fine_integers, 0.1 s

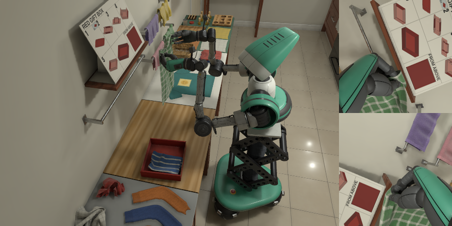R 566 -102 609, 73 68 10, 68 -69 -25, 0, tips 15 43 124, 22 51 126, 6 47 123, -13 47 122, -28 49 109. L 569 109 610, 72 -68 11, -68 -68 26, 0, tips 14 -46 123, 23 -51 126, 4 -48 126, -13 -47 122, -28 -49 109. Base. Camera 195 1247 1303, 22 -70 -68, -97 -25 -6
56551,-10162,60898,-16761,-4220,-16755,0,1547,4341,12443,2188,5087,12586,593,4732,12316,-1281,4707,12158,-2762,4872,10937,56877,10871,61002,16688,-4140,16670,0,1402,-4551,12329,2271,-5071,12584,444,-4755,12566,-1250,-4692,12159,-2753,-4915,10924,0,0,0

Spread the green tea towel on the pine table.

59199,-10221,58495,-17061,-4078,-16438,0,2122,8613,9721,1815,2405,11155,497,3891,11874,-1280,4774,12156,-2730,4883,10932,59544,10893,58615,17017,-3977,16302,0,2120,-8441,9830,1790,-2477,11204,506,-3422,11776,-1249,-4737,12157,-2755,-4961,10920,-4,-16,0
